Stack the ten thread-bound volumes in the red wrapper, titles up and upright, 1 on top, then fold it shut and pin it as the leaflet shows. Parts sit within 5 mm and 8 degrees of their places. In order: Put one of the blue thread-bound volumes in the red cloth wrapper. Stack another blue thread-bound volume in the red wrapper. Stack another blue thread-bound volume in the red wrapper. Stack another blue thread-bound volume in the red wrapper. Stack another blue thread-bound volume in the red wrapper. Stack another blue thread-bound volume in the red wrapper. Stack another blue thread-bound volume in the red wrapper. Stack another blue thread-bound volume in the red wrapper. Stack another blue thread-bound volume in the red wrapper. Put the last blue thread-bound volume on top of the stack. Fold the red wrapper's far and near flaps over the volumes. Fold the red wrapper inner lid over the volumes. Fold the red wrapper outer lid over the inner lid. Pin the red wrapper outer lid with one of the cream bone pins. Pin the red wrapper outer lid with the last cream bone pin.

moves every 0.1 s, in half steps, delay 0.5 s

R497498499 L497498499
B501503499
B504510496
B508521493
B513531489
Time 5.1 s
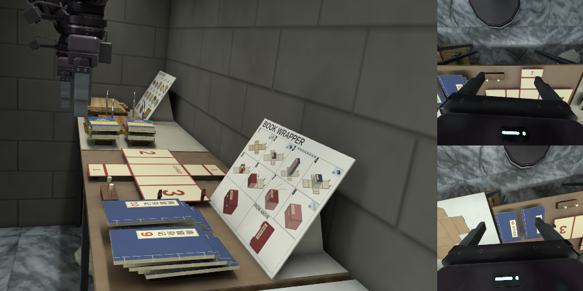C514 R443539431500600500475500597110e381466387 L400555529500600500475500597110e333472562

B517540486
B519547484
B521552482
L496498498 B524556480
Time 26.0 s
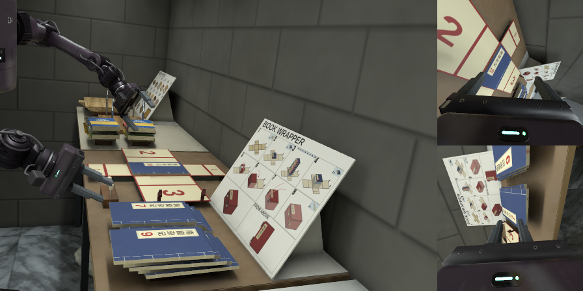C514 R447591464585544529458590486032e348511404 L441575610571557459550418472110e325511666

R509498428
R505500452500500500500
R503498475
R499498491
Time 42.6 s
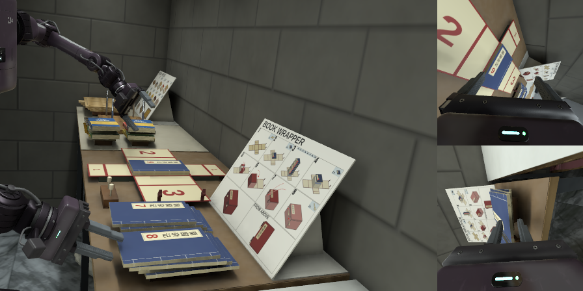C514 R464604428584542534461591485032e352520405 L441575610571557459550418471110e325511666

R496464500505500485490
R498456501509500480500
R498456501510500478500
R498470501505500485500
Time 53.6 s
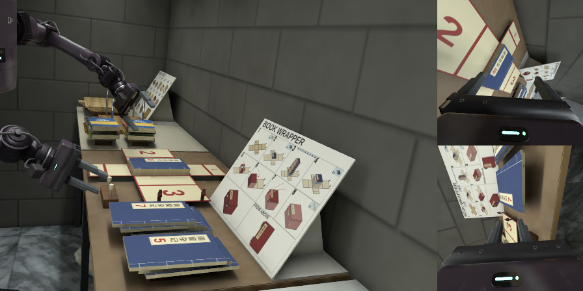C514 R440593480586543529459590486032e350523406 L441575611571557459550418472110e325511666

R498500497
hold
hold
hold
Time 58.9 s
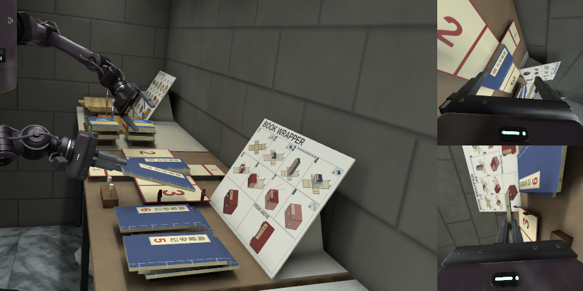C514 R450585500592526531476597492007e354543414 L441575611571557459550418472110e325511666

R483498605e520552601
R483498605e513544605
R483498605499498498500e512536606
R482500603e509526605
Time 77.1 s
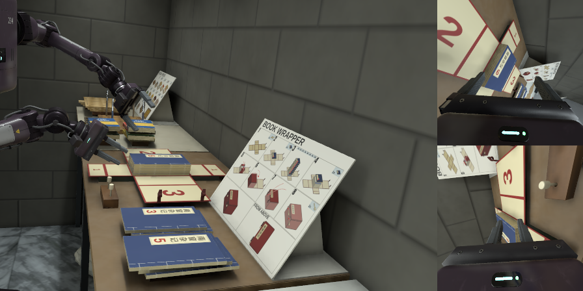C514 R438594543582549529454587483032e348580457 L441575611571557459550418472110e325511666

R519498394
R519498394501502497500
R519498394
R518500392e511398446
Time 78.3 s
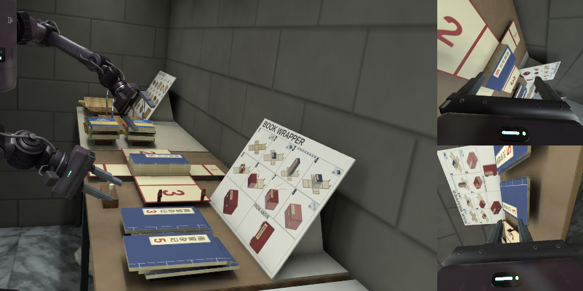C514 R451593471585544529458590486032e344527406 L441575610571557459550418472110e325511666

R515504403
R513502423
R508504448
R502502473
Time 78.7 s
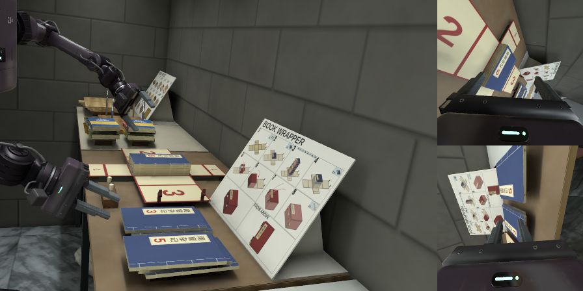C514 R455594448586543529459590487032e350509404 L441575610571557459550418472110e325511666

hold
hold
R498498501
hold
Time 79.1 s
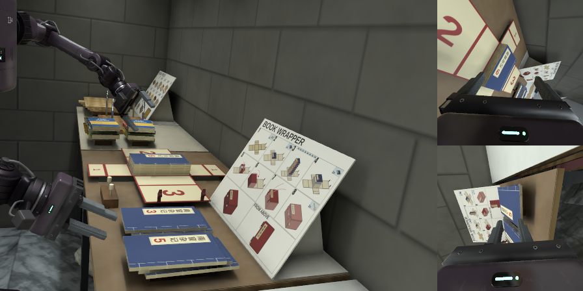C514 R459595428586543529459590487032e351506404 L441575610571557459550418472110e325511666

hold
hold
hold
R497498502
hold
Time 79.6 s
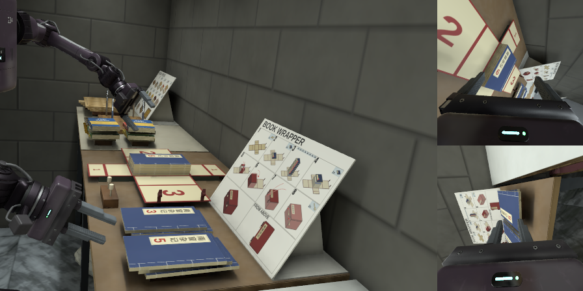C514 R459595426586543528459590487032e351507404 L441575610571557459550418472110e325511666

R497498502
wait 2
R508528505
R519554507
R522552510
R528532511501500497500
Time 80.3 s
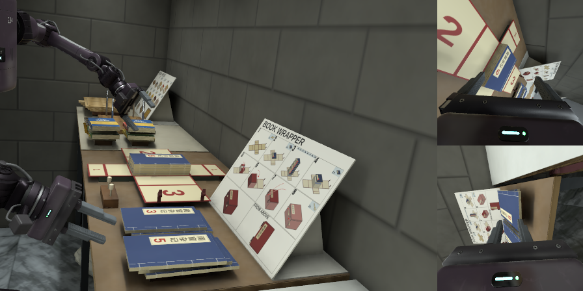C514 R459595427586543528459590487032e351507404 L441575610571557459550418472110e325511666

R533516515
R536506516
R526498512
R513498506
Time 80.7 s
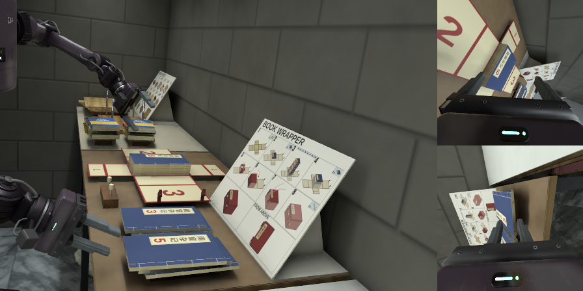C514 R462603428586543528459590487032e346519405 L441575610571557459550418472110e325511666

R503494501
R498488501
R497476499503500493500
R497464499505500485490
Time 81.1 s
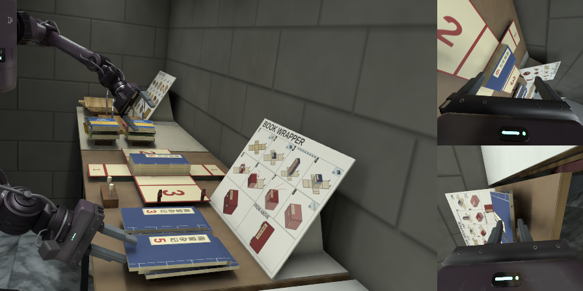C514 R470607431586542529461591487032e346533408 L441575610571557459550418472110e325511666

R498456501506500480500
R498454501507500477500
R498470501505500485500
hold
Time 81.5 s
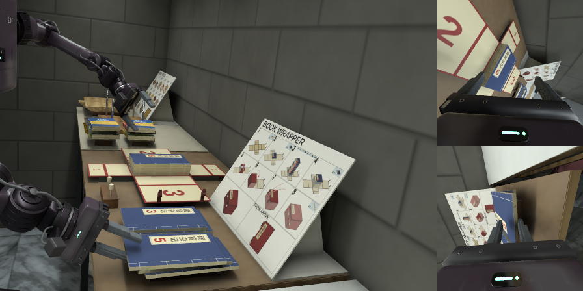C514 R471605431587541529461591487032e347534409 L441575610571557459550418472110e325511666

hold
R497500499502500499478
hold
hold
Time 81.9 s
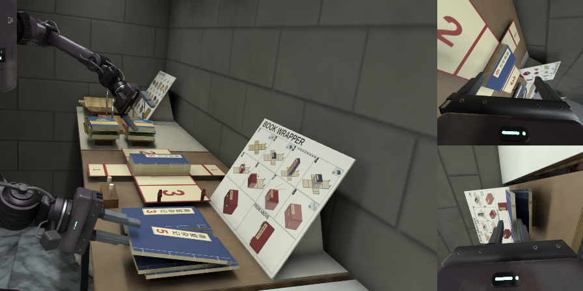C514 R471596431591527530474596491023e345533408 L441575610571557459550418472110e325511666

hold
R497494502
R496480505
R495462508
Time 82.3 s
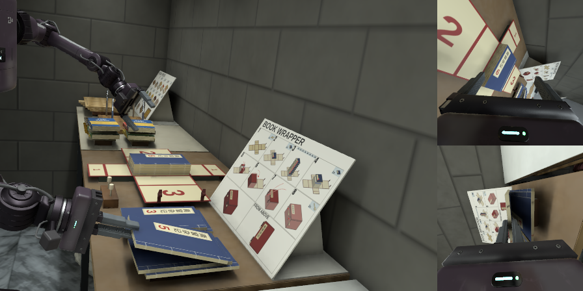C514 R471596431592526530476597492008e344534408 L441575610571557459550418472110e325511666

R496458509
R496464509
R496476505
hold
R497496502
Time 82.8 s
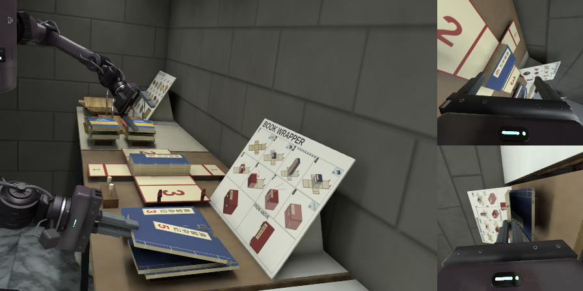C514 R471594431592526530475597492007e344532408 L441575610571557459550418472110e325511666

hold
hold
hold
R492490521
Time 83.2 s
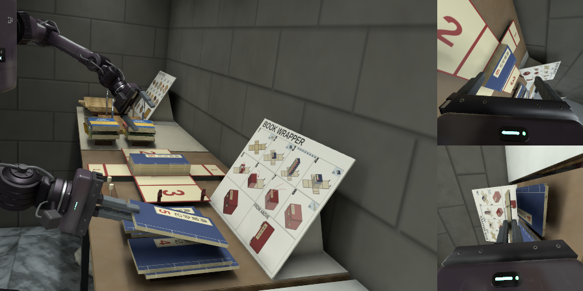C514 R470587433592526530475597492007e345524406 L441575610571557459550418472110e325511666

R487484548
R482486573
R478490589
R476494597
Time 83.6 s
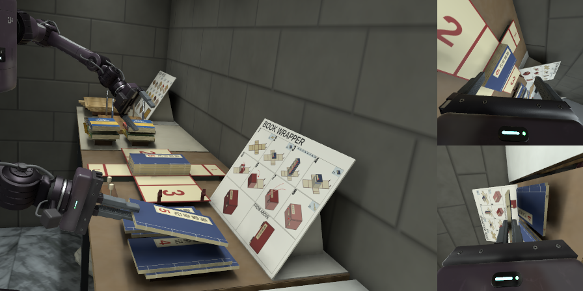C514 R470587433592526530475597492007e345524405 L441575610571557459550418472110e325511666

R475494600501498497500
R475494600
R474496599
R475496600500498500500
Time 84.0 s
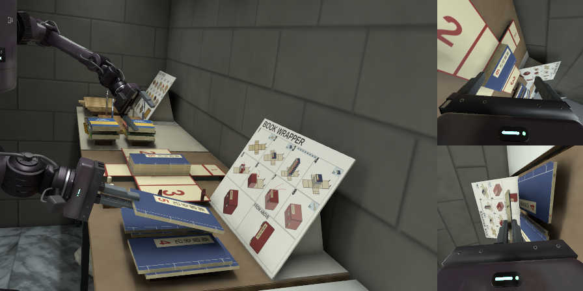C514 R468585445592526530475597492007e345523405 L441575610571557459550418472110e325511666

R475496600
R475496600
R477496599
R477496599501498497500
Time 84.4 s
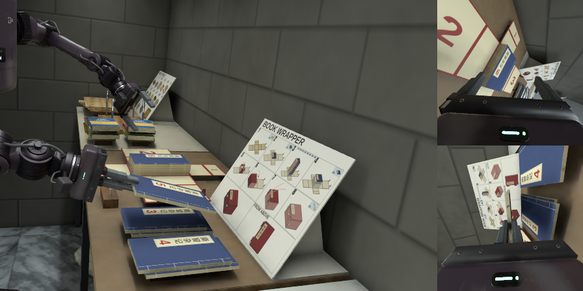C514 R463585467592525530476597492007e343532407 L441575610571557459550418472110e325511666

R474496599
R474496599502498499500
R474496599
R476496597
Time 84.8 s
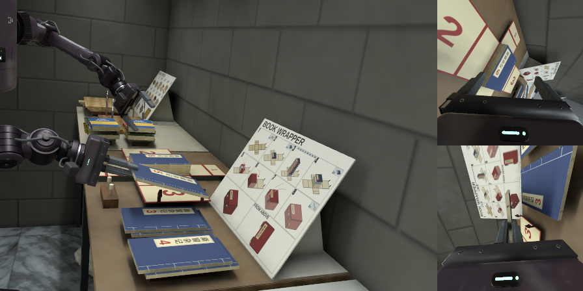C514 R458584490591526531475597492007e342547415 L441575611571557459550418472110e325511666

R477498599
R477496599
R474496599
R473496597
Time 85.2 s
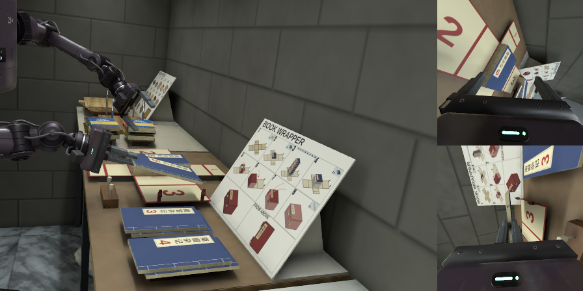C514 R453584513591526532476597492007e342563428 L441575611571557459550418472110e325511666

R476496597500498500500
R476496597
R475500596
R477504592
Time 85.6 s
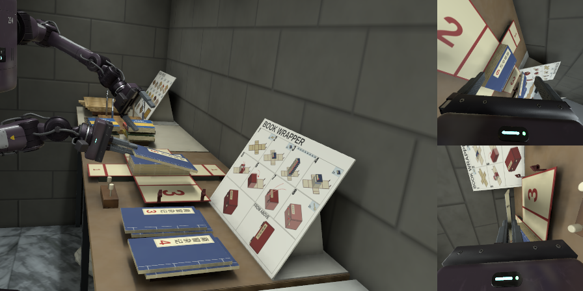C514 R449584535591526532476597492007e344576447 L441575611571557459550418472110e325511666

R479510584
R483514563
R486514542
R493508519
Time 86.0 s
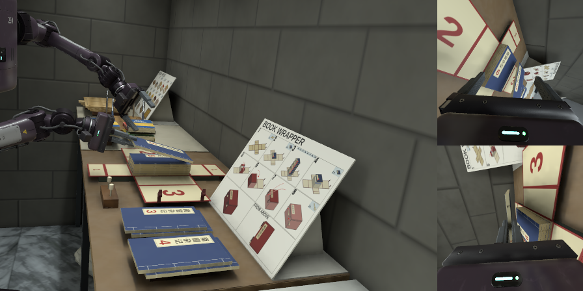C514 R444583558591526533476597491007e346582467 L441575611571557459550418472110e325511666

R496502505
hold
hold
hold
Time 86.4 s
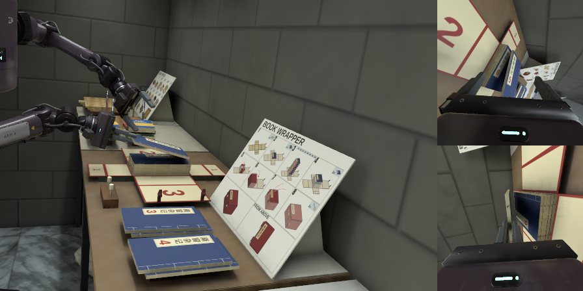C514 R440586575591526532476597491007e346583484 L441575611571557459550418472110e325511666

hold
hold
R500498496
R499498494
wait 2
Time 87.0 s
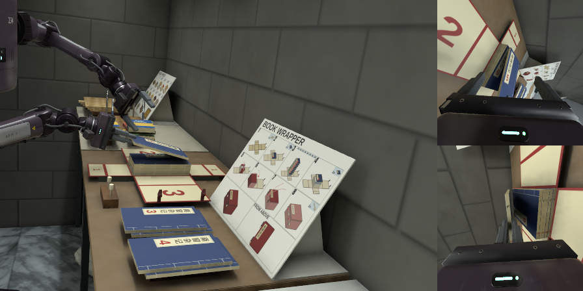C514 R440587577591526533476597491007e346582486 L441575611571557459550418472110e325511666

hold
R498510501
R499522503499500498525
R500516500
hold
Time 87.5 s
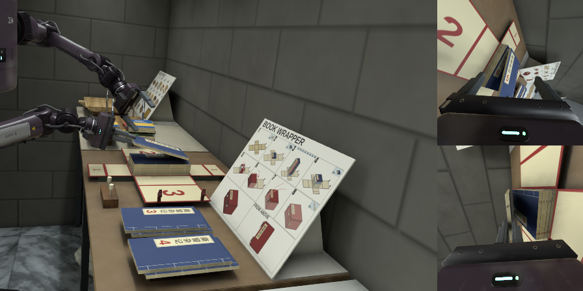C514 R440587576591526533475597491007e346582486 L441575611571557459550418472110e325511666

hold
hold
hold
R497502499499500503500
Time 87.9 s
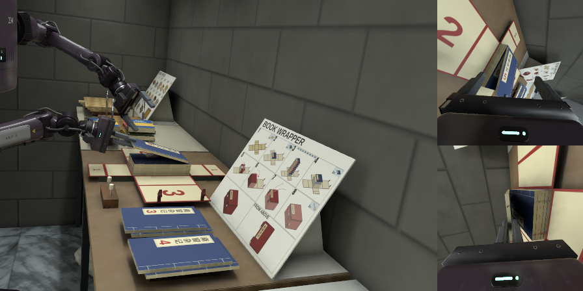C514 R440590577591526533476597490007e346582486 L441575611571557459550418472110e325511666

R499514498497500514500
R499526498493500526500
R496528498489500531500
R492524495487500529500
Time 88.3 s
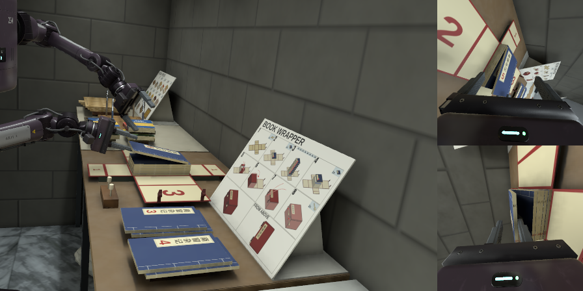C514 R440590577591526533476597491032e346582486 L441575611571557459550418472110e325511666

R486518492494500518500
R479512492
R480506491
R486500492500500500500
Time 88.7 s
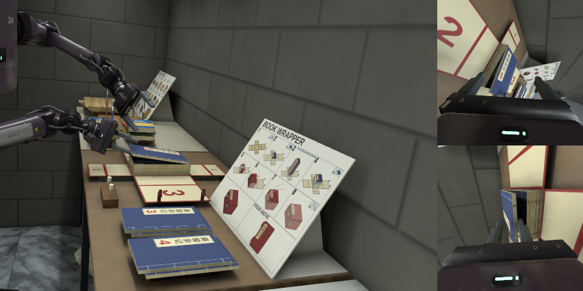C514 R440595577587539531463592487032e346582488 L441575611571557459550418472110e325511666

R504500495
R521498499
R522498501
R511498503
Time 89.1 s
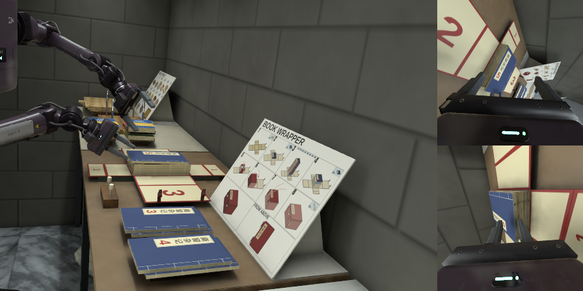C514 R437599576582550530453587483032e345582490 L441575611571557459550418472110e325511666

R504498500
hold
R499498498
hold
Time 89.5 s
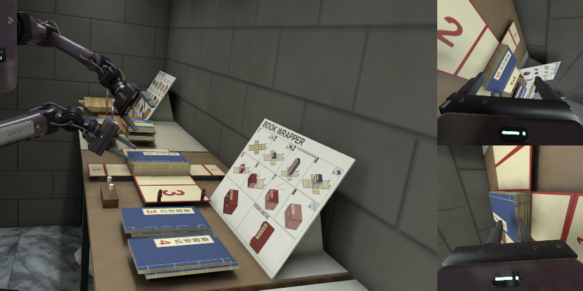C514 R439599576582550529453587483032e345582490 L441575611571557459550418472110e325511666

hold
R487490480
R477480455
R475478430
R484480413
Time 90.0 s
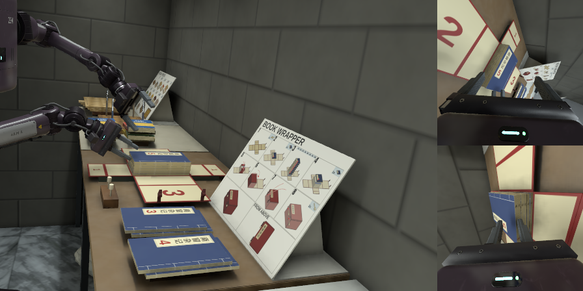C514 R440599576581550530453587483032e346582491 L441575611571557459550418472110e325511666

R500488401501500497500
R515494399
R520498396
R522498395501498497500
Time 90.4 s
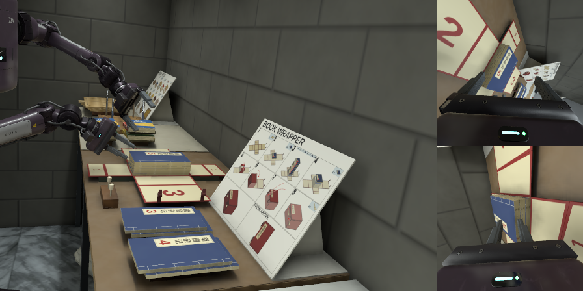C514 R437596570581550530453587483032e344582487 L441575611571557459550418472110e325511666

R522498395
R520498396
R520498396501500497500
R522498395502500496500
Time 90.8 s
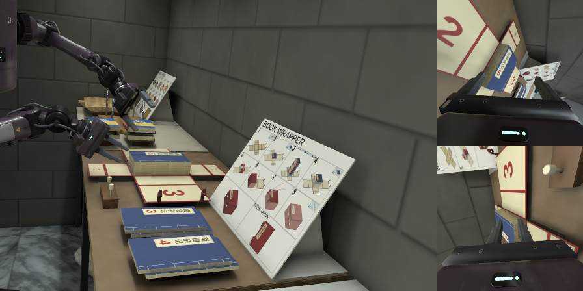C514 R438594548582549530454587483032e340582468 L441575611571557459550418472110e325511666

R522498395
R520500393
R520500393501498497500
R522498395
